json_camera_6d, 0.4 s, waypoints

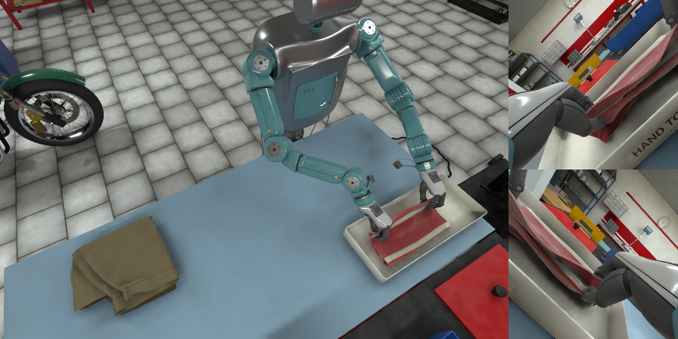R 429 222 959, 17 76 63, 52 47 -72, 4, tips 16 35 125, 23 54 126, 3 54 125. L 638 129 1019, 13 78 61, -37 -54 76, 0, tips 19 -39 124, 23 -55 126, 4 -53 123. Base. Camera 956, -2 -59 -81
{"right": {"position": [0.429, 0.222, 0.959], "rotation": [0.839, -0.448, 0.310, 0.516, 0.470, -0.716], "gripper": 0.004, "thumb": [0.016, 0.035, 0.125], "index": [0.023, 0.054, 0.126], "middle": [0.003, 0.054, 0.125]}, "left": {"position": [0.638, 0.129, 1.019], "rotation": [-0.919, 0.326, -0.219, -0.371, -0.535, 0.759], "gripper": 0.000, "thumb": [0.019, -0.039, 0.124], "index": [0.023, -0.055, 0.126], "middle": [0.004, -0.053, 0.123]}, "base": [0.000, 0.000, 0.000]}

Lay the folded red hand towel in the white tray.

{"right": {"position": [0.428, 0.219, 0.957], "rotation": [0.838, -0.449, 0.309, 0.521, 0.496, -0.695], "gripper": 0.047, "thumb": [0.015, 0.014, 0.124], "index": [0.021, 0.079, 0.125], "middle": [0.004, 0.077, 0.125]}, "left": {"position": [0.637, 0.126, 1.018], "rotation": [-0.919, 0.328, -0.217, -0.374, -0.561, 0.739], "gripper": 0.049, "thumb": [0.015, -0.013, 0.124], "index": [0.021, -0.079, 0.125], "middle": [0.004, -0.078, 0.125]}, "base": [0.000, 0.000, 0.000]}
